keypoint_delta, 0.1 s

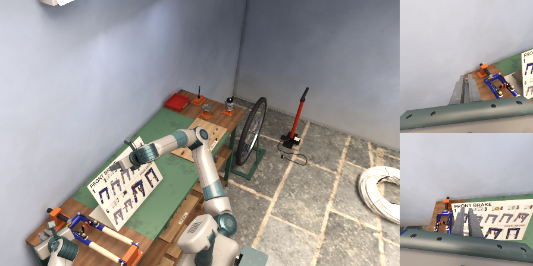R -324 1195 1099, -67 68 29, 56 20 80, 11. L -545 1248 772, -60 56 58, 69 0 72, 11. Base. Camera 1568, 4 66 75, 100 -6 0

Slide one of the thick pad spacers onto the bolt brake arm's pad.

R453525469543528528541527497 L500500500492500492507500508 B500500500
